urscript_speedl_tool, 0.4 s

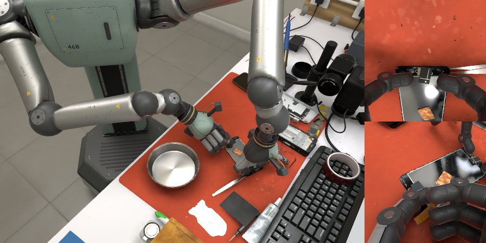R 145 721 523, 79 59 -17, -5 -21 -98, 0, tips 0 1 144, 23 11 108, 0 12 108, -23 11 108. L 210 731 427, -1 100 0, -91 -1 -40, 26, tips 0 22 129, 23 -103 129, 0 -21 130, -23 -103 129. Camera 738, 0 77 64, 100 0 0

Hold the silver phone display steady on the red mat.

speedl(in_tool([0.001, -0.001, 0.000, 0.00, 0.00, 0.00]), a=5) # right
rq_move(255) # right
set_thumb([0.000, -0.004, 0.001]) # right
set_index([0.000, 0.000, 0.000]) # right
set_middle([0.000, 0.000, 0.000]) # right
set_ring([0.000, 0.000, 0.000]) # right
speedl(in_tool([-0.001, 0.001, 0.008, 0.00, 0.00, 0.00]), a=5) # left
rq_move(209) # left
set_thumb([0.000, -0.008, 0.003]) # left
set_index([0.000, 0.000, 0.000]) # left
set_middle([0.000, 0.006, 0.002]) # left
set_ring([0.000, 0.000, 0.000]) # left
